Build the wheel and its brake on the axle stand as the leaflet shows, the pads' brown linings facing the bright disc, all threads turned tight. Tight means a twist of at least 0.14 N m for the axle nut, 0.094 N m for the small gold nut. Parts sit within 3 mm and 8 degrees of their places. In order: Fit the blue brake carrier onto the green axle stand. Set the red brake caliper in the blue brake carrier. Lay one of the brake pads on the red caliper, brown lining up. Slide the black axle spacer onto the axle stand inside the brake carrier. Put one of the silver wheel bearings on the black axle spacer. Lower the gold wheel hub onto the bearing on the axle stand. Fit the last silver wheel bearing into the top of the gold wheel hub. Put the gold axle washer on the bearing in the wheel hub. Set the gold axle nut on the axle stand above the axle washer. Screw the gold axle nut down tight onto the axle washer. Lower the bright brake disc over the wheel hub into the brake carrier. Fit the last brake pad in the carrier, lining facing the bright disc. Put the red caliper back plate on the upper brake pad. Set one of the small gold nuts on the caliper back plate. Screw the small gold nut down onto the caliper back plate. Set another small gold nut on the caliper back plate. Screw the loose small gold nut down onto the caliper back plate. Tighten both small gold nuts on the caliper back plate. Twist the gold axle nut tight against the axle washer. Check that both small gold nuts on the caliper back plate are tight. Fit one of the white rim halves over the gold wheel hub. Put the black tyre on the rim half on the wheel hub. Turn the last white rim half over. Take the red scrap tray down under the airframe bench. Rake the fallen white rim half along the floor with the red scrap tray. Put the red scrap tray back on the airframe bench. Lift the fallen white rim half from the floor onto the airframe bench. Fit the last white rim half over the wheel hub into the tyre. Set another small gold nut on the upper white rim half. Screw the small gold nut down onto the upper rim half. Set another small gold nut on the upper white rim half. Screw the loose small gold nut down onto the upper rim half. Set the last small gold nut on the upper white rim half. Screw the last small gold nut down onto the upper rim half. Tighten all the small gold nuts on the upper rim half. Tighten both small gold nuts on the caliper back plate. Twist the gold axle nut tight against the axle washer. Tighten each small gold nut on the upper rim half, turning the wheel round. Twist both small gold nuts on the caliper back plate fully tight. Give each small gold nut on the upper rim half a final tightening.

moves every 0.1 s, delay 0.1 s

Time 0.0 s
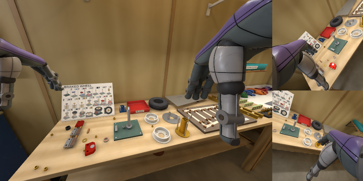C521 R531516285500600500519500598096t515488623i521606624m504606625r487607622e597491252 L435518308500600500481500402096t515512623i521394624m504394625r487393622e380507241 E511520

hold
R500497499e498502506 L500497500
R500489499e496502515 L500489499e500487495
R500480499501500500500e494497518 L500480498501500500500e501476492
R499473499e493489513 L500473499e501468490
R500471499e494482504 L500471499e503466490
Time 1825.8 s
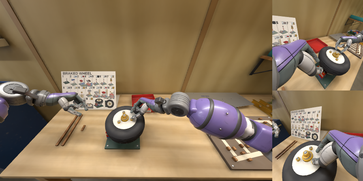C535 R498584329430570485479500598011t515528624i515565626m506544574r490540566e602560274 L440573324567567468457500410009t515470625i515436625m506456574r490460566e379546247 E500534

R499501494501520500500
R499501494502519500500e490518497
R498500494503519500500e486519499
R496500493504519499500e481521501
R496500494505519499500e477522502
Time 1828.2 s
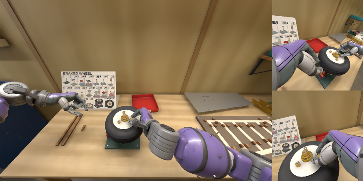C535 R496587324436569533538491592009t518530624i515564625m506544574r490540566e588580271 L440574324567567468457500410009t515470625i515436625m506456574r490460566e379546247 E500534

Rt491496501i500501501
Rt490496501
hold
Rt489495500
Rt493501500i500494500
Rt496505500i501492500
Rt497505500i501491500
Rt497506499i501492499
Rt496506499i500497498
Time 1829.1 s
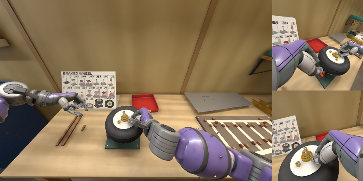C535 R497587324435569533538491592004t519533625i516559627m506544574r490540566e588580271 L440573324567567468457500410009t515470625i515436625m506456574r490460566e379546247 E500534

Rt496505499i501492498
Rt497510497i502487496m500500498r500500498
Rt497514495i503481494m500500497r500500497
Rt497516494i503481493m500500497r500500497
Rm500500497r500500497
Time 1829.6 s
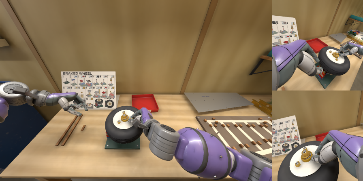C535 R497588324436569533538491592001t519534625i516557627m506544572r490540564e589580270 L440573324567567468457500410009t515470625i515436625m506456574r490460566e379546247 E500534

Rm500500497r500500497
Rm500500497r500500497
hold
R500504500t497519493i503479491m500500497r500501497
R500504500499502500500t499527488i505471486m500500497
R500503500500504500500t499528487i502469484m500500497r500501498
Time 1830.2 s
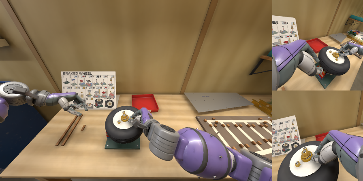C535 R497588324436569533538491592000t520535625i520557627m506544567r490540559e588580270 L440573324567567468457500410009t515470625i515436625m506456574r490460566e379546247 E500534

R502504500500507499500t500522489i499477487m500500497r500501498
R503506499499508499500t500517492i503476487m500501498
R503506498499510499500r500501499e487506503
R503506498499511499500t497498502i500495498m500499510r500498509e486507503
R503506498498511498500t499508497i503484493m500499508r500499507
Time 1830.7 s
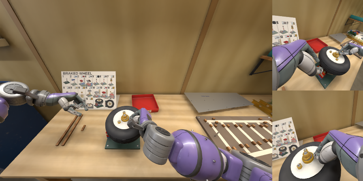C535 R496587325439568541548491587000t518545621i517551625m506545563r490542556e583583272 L440574324567567468457500410009t515470625i515436625m506456574r490460566e380546247 E500534

R503507497498512499500t497496503i499502500m500500509r500499508
R502507497498512499500t497496502i500497499r500500503
R501507496499513499500t497507498i502487495m500500501r501500500
R499506497499513499500t495516492i505474488m500500497r500500497
R498506498499513499500t496521489i506471485
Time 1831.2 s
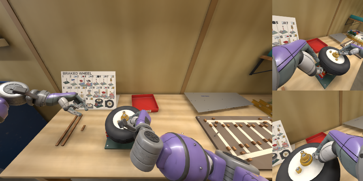C535 R497587324449568552565491576000t522543623i516554626m506544574r490540565e573587273 L440573324567567468457500410009t515470625i515436625m506456574r490460566e379546247 E500534

R499505498499509499500m500500497r500500497
Rt496518491m500500497r500500497
Rt493512494i504483490m500500497
R500500499i503487493m500500497r500500497
Ri502488493m500500497
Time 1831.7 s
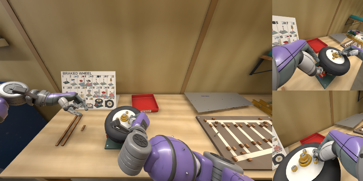C535 R496588324456569558574491567000t527554618i519539620m506544569r490540560e566589273 L440573324567567468457500410009t515470625i515436625m506456574r490460566e379546247 E500534

Rt495509495i503488493r500501498
Rt494502499i501496497m500500501r500500501
Rt491487504i498513503m500500505r500499505
Rt489477506i496524505m500500506r500499506
Rt491475507i496524505m500500506r500500506
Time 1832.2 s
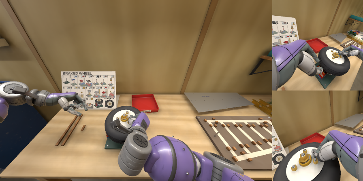C535 R496588324456569558574491567000t529551618i518543620m506544570r490540561e566589273 L440573324567567468457500410009t515470625i515436625m506456574r490460566e379546247 E500534

Rt491478506
Rt492488502i498510501
Rt490489502i499505501
Rt488490501i499502500
Rt486489501i499500500
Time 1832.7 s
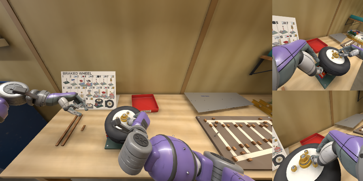C535 R497587324456569558574491566007t523533624i515567625m506544574r490540566e566589273 L440573324567567468457500410009t515470625i515436625m506456574r490460566e379546247 E500534

Rt485489501
Rt485488501
Rt490490501
Rt495494501
hold
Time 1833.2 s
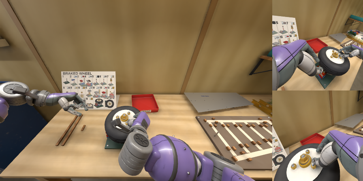C535 R497587324456568558574491567010t515530624i515566625m506544574r490540566e567589273 L440573324567567468457500410009t515470625i515436625m506456574r490460566e379546247 E500534

hold
R499500501t497496501i499499500
R499494501499499499500t500502499i500497499r500500499e499495506
R499491503499494500500t501507498i501492498m500500497r500500497e507492506
R501490503499489501500t501499500i499500500m500499500r500500501
R503494504498485501500m500500501r500500501
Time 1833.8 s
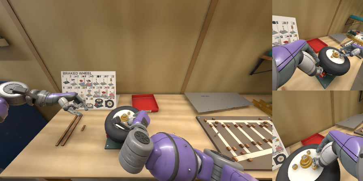C535 R497585324454569555572492569007t515532623i515563624m506544573r490540565e568587274 L440573324567567468457500410009t515470625i515436625m506456574r490460566e380546247 E500534

R504497505497482501500
R504499506497480502500
R503499506497480502500e535484495
R502500506498480502500e533482496
R502500506498481501500e530481496
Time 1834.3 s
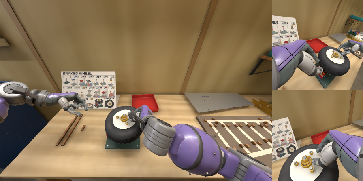C535 R497584326438570535546497589011t515529624i515565625m506544574r490540566e583582273 L440573324567567468457500410009t515470625i515436625m506456574r490460566e379546247 E500534

R502499507498480501500
R502498507499480501500
R502500508499480501500
R501500507500480500500
R500499508500480500500
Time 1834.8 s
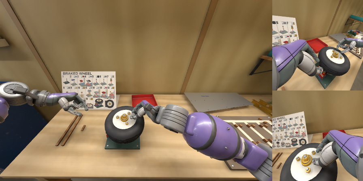C535 R498583328429570509513500599011t515529624i515565625m506544574r490540566e596572271 L440574324567567468457500410009t515470625i515436625m506456574r490460566e379546247 E500534

R499500507500480500500
R499500507500480500500
R499500507500480500500
R499500507499480500500
R498500507499480500500
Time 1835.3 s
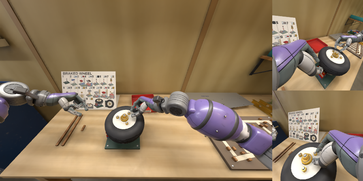C535 R497583331431570484477500597011t515529624i515565625m506544574r490540566e599563275 L440574324567567468457500410009t515470625i515436625m506456574r490460566e379546247 E500534

R497500507500480500500
R495500506500479501500
R495500505501479501500
R495500504501480501500
R495501504502480502500
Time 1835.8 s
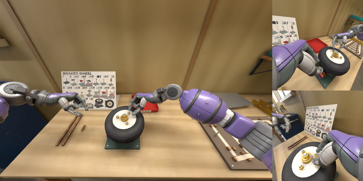C535 R496583334440569460444500583011t515529624i515565625m506544574r490540566e592561282 L440574324567567468457500410009t515470625i515436625m506456574r490460566e379546247 E500534

R494501503502480502500
R494501503502480502500
R494502502502480502500
R494503502502480503500
R494503502502481502500
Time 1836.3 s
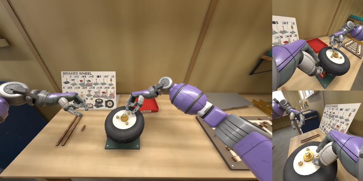C535 R494584335455569443418495558011t515529624i515565625m506544574r490540566e578562290 L440574324567567468457500410009t515470625i515436625m506456574r490460566e379546247 E500534

R495506502502486501500
R497509501501492501500
hold
hold
R500500500
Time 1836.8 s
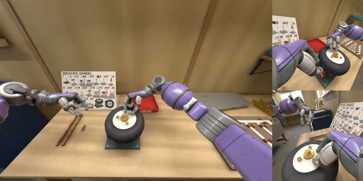C535 R492587335466569436408491539011t515529624i515565625m506544574r490540566e567560294 L440574324567567468457500410009t515470625i515436625m506456574r490460566e379546247 E500534

hold
R500501500
R501503501
R501504502
R500505501
R499505501
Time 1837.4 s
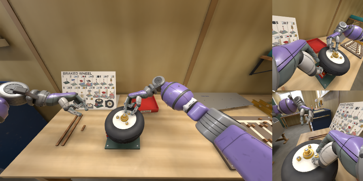C535 R492587336466569436409491539011t516529624i515565625m506544574r490540566e566560294 L440574324567567468457500410009t515470625i515436625m506456574r490460566e379546247 E500534

R499505500
Rt496500500
Rt494500501
hold
Rt495501500i500498500
R499504499t496505500i500496500
Rt496505500
Rt496505500i500496500
